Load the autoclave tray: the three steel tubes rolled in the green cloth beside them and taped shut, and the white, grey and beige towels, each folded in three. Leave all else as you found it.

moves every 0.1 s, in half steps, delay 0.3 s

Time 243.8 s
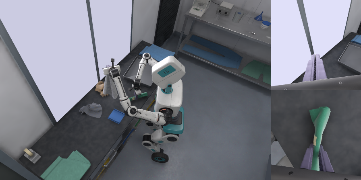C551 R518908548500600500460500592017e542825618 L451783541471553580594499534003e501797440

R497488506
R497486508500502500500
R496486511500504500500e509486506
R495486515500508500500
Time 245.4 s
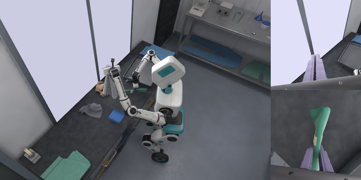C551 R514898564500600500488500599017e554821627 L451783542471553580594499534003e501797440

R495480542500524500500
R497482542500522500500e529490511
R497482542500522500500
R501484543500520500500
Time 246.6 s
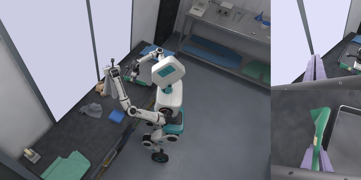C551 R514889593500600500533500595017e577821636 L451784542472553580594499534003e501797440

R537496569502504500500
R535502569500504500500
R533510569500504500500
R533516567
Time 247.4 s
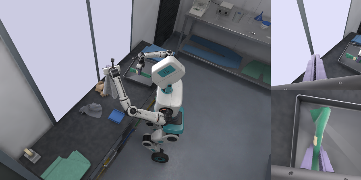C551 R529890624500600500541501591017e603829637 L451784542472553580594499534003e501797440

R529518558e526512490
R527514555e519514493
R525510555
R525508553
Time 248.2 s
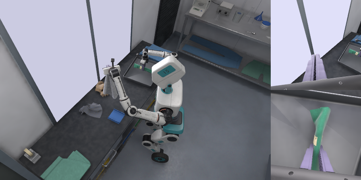C551 R542899650500600500542500591017e615833635 L451783542471553580594499534003e501797440

R501500504
hold
hold
hold
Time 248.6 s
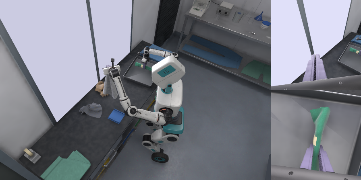C551 R545900657500600500542500591017e616833634 L451784542471553580594499534003e501797440

hold
R508500514498500502500
R515500529493500503500
R521502542491500505500
R523504546491500505500
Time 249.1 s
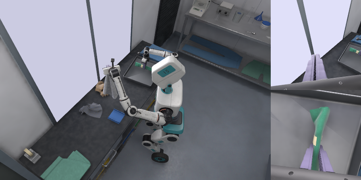C551 R545900657500600500542500591017e616833634 L451784542471553580594499534003e501797440

R524504549491500505500
R523504546491500507500
R518504538491500505500
R513506529493500505500
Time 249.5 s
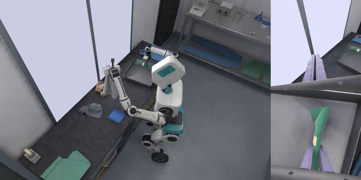C551 R549901667497600493542508591017e617833634 L451783542471553580594499534003e501797440

R509508520493500503500
R506510513493502503500
R503510507493502503500
R503510505
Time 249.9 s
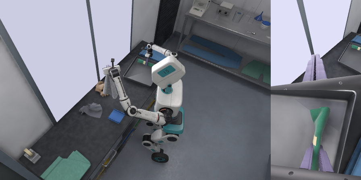C551 R553902674493599486541516590017e615833635 L451784542471553580594499534003e501797440

hold
R500500500500500500500
hold
hold
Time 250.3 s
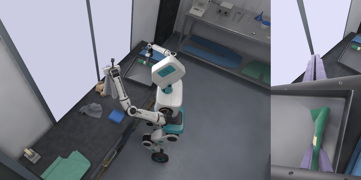C551 R554905676492598482541520589017e613832636 L451784542471553580594499534003e501797440

hold
R500500500
R500502500498500500500
R500504500
R500506500
R500506500
R500504500
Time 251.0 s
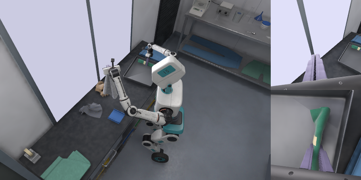C551 R553905676492598481541520589017e612832636 L451783542471553580594499534003e501797440

R500504500
R500506500
R500508500
R500500500
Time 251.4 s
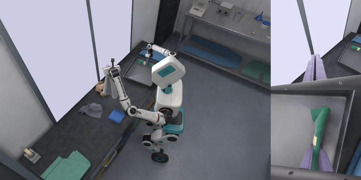C551 R553906676492598481541521589017e612832636 L451783542471553580594499534003e501797440

hold
hold
hold
hold
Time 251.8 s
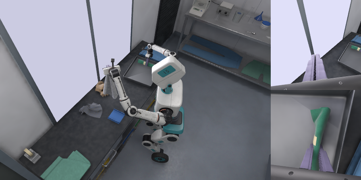C551 R553906676492598481541520589017e612832636 L451783541471553580594499534003e501797440

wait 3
R500498500500500502504
R500500500500500502515
R500498500502498502506
R500498500502498500518
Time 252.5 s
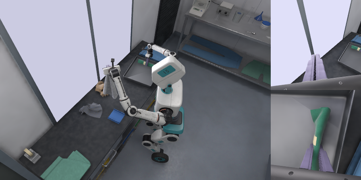C551 R553906676492598481541521589017e612832636 L451783541471553580594499534003e501797440

R500498500500500500500
R500498500500500500514
hold
R502500500
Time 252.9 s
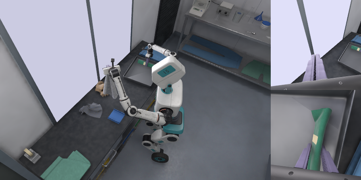C551 R553906676491598482541520589032e613832636 L451783541471553580594499534003e501797440

R500498500
R500496500
R502488502
R503480505
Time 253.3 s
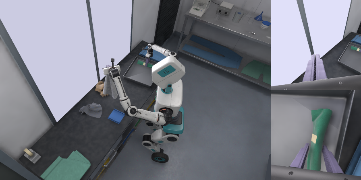C551 R553905676491598481540521589046e613832636 L451784542471553580594499534003e501797440

R505468509
R505460509
R505456509
R503456507
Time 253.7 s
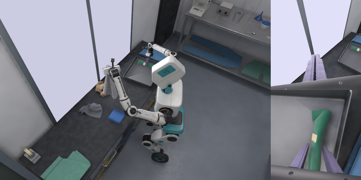C551 R554903676491598482540520589046e613832636 L451783542471553580594499534003e501797440

R496458499502500498500
R487458492507500495500
R480458484513500494500
R475460480515500492500
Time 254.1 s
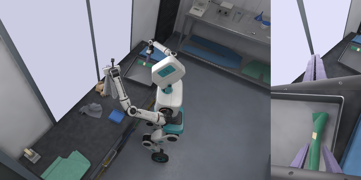C551 R555892678491598482541520589046e612832636 L451783542471553580594499534003e501797440

R479466482514500492500
R482474487511500494500
R490486490
hold
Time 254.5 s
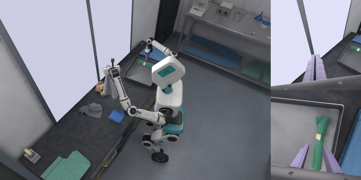C551 R550883675495600492541509591046e612831636 L451783541471553580594499534003e501797440

hold
hold
R484492485502494502500
R469480470503488507497
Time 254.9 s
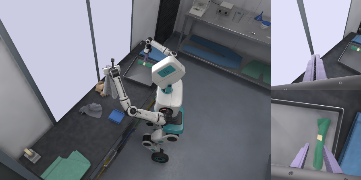C551 R548881673497600496542505591046e612831636 L451783542471553580594499534003e501797440

R456472458505484507500
R449468453505480509500
R442464447505478509500
R441462443504478511500
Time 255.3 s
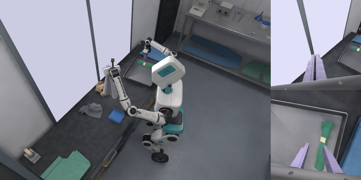C551 R544878669495600497536505593046e611831636 L451784541471553580594499534003e501797440

R437462439506480511500
R438464437506482511497
R440468435504484513500
R442470435504486513500
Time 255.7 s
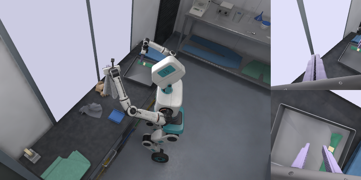C551 R532870657488599500520502598043e608829637 L451784542471553580594499534003e501797440

R445474432504490513500
R449476428504494515497
R452478423501494516500
R453478417499494516500
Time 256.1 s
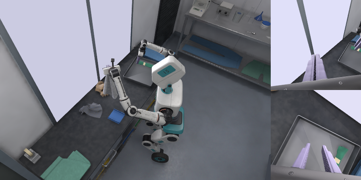C551 R519863642479598503509499600040e603827637 L451783542471553580594499534003e501797440

R454480411499494516500
R455480409499494518497e478484500
R457480405499494518500e476480498
R458480403499494520500
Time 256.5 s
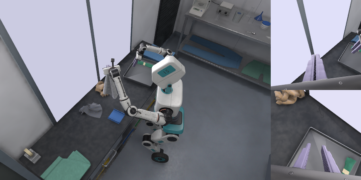C551 R510859627469595503505499600037e598826638 L451783542471553580594499534003e501797440

R458482403499494520500
R460482404497494520497
R461480406497494520500
R463480410498494522500
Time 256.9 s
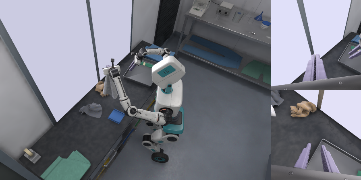C551 R500854603454589501501499600034e592822638 L451784541471553580594499534003e501797440

R462482412498496522500
R462482416498496522497e450472485
R462480423500496522500e450476485
R463478429500498522500e448478483
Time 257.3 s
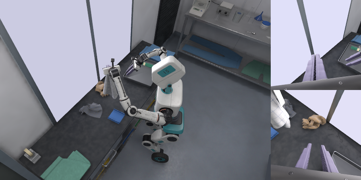C551 R492850583441581498497500600031e582818636 L451784542471553580594499534003e501797440

R462478435500500524500
R462476439502504527500
R465478443502506527500
R466476448499508528500
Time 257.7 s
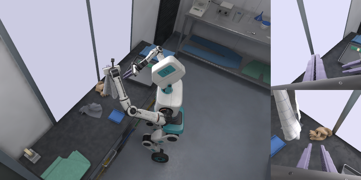C551 R484845566429570497496500600028e570813633 L451783542471553580594499534003e501797440

R469480456499508528500
R472484463500508526500
R476490472500506522500
R479496480501504520500e468500476
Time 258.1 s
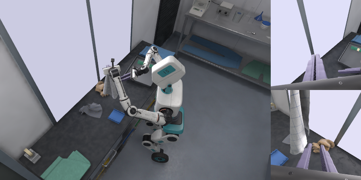C551 R476840554416554501501499600028e557809626 L451784541471553580594499534003e501797440

R480498486501504518500
R484500489501502516500
R487502492502502514500
R491502492500502510500
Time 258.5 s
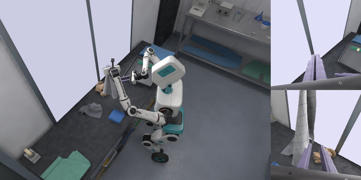C551 R471838548408539505506500600028e547808619 L451783542471553580594499534003e501797440

R495500495
R498500498500500502500
R500500500
hold
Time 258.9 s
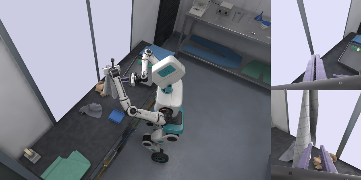C551 R469839546405531507507500600028e542810616 L451784541471553580594499534003e501797440

hold
hold
R489502502502500500497
R477506504502498500496
R469510505
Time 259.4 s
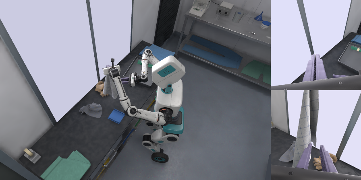C551 R469839546405530507507500600028e542811616 L451783541471553580594499534003e501797440

R465512504500498502500
R465512504500496502500
R467510503e502504502
R471508503500498500500
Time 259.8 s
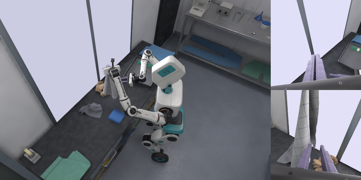C551 R463840547405530507507499600028e542812616 L451784542471553580594499534003e501797440

R479506503500498500500
R490504500
hold
R500500500500500500497
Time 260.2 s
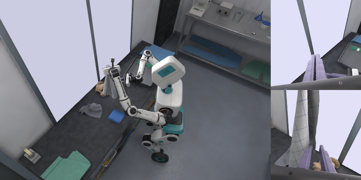C551 R456842547405529505505500600024e542814616 L451784541471553580594499534003e501797440

hold
R500500500
hold
hold
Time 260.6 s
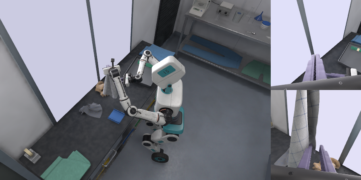C551 R456843548405529504504500600024e542814616 L451783541471553580594499534003e501797440

hold
hold
R500500500500500500479
hold
